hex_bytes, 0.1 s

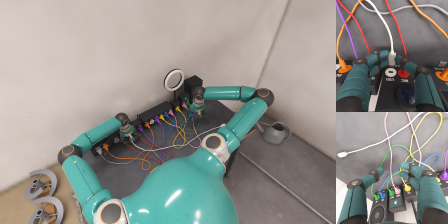R 129 850 761, -3 99 14, -99 0 -17, 34, tips 0 -26 146, 12 25 147, -12 25 146. L -291 924 659, -1 99 13, -84 6 -54, 11, tips 0 14 145, 12 -14 146, -12 -14 146. Base. Camera 994, -4 72 69, 100 6 0

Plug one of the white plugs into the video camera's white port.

800800800800800800BAF8008008008008008008008008007AB7F681B7FC81D7FEFFF800800800800800800800800800800800800
